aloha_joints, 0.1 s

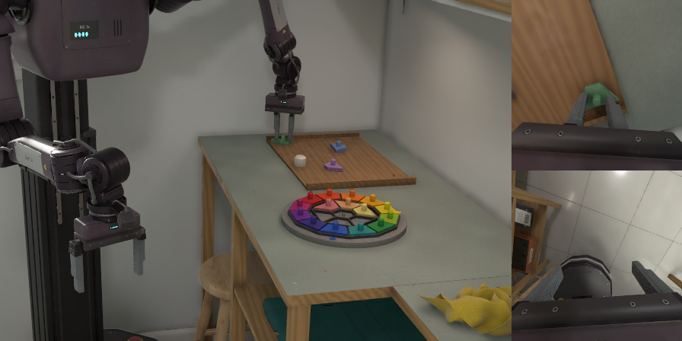R joints 7 -4 -1 92 -24 -100 25, 480 -168 811, 0 0 -100, 0 -100 0, 110. L joints 25 106 -127 78 12 26 -146, -41 687 815, 0 -1 -100, -78 -62 1, 29. Torso joints 777. Base. Camera 1632 -748 1465, -74 59 -33, 61 79 3
[0.430, 1.850, -2.212, 1.365, 0.210, 0.458, -2.547, 0.26, 0.125, -0.069, -0.011, 1.600, -0.413, -1.739, 0.428, 1.00, 0.777, 0.000, 0.000, 0.000]

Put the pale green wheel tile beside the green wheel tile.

[0.439, 1.854, -2.216, 1.367, 0.204, 0.459, -2.551, 0.00, 0.125, -0.070, -0.011, 1.602, -0.413, -1.741, 0.428, 1.00, 0.776, 0.000, 0.000, 0.000]
